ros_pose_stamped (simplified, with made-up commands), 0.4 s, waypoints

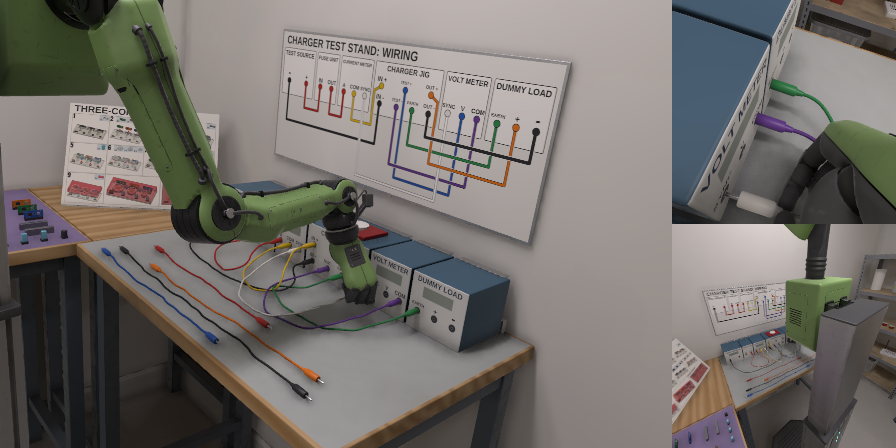R 506 -327 32, 34 31 -89, -23 -89 -39, 0, tips 17 37 106, 19 53 109, 7 44 65, -10 42 58. Base. Camera -399 -944 536, 76 58 -31, 63 -77 11
pose: {position: {x: 0.5062, y: -0.3272, z: 0.0319}, orientation: {x: -0.961, y: 0.147, z: -0.148, w: 0.183}}
gripper: {position: 0.0000}
thumb: {thumb_x: 0.0173, thumb_y: 0.0368, thumb_z: 0.1063}
index: {index_x: 0.0193, index_y: 0.0526, index_z: 0.1086}
middle: {middle_x: 0.0066, middle_y: 0.0443, middle_z: 0.0649}
ring: {ring_x: -0.0099, ring_y: 0.0421, ring_z: 0.0578}
base: {forward: 0.0000, left: 0.0000, turn_left: 0.000}

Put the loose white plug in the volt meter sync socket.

pose: {position: {x: 0.5096, y: -0.3280, z: 0.0328}, orientation: {x: -0.962, y: 0.148, z: -0.147, w: 0.179}}
thumb: {thumb_x: 0.0182, thumb_y: 0.0417, thumb_z: 0.1039}
index: {index_x: 0.0199, index_y: 0.0476, index_z: 0.1053}
middle: {middle_x: 0.0066, middle_y: 0.0444, middle_z: 0.0646}
ring: {ring_x: -0.0099, ring_y: 0.0424, ring_z: 0.0576}
base: {forward: 0.0002, left: 0.0000, turn_left: 0.000}
